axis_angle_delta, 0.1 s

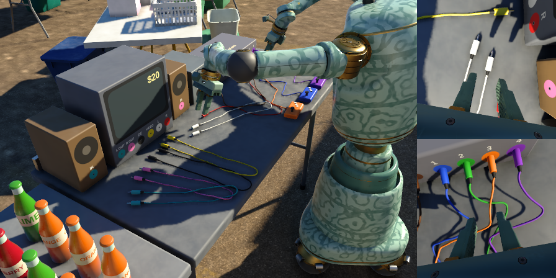R 567 -224 78, 38 0 -93, 1 -100 0, 32. L 557 351 73, 11 33 -94, 95 -31 0, 32. Base. Camera -148 1320 804, 47 -66 -59, -84 -55 -4

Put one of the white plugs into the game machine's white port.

right position: 0.0 0.0 0.0
left position: 0.2 0.6 -1.0; rotation: 0.89 -0.46 0.00 0.5; gripper: 2.9
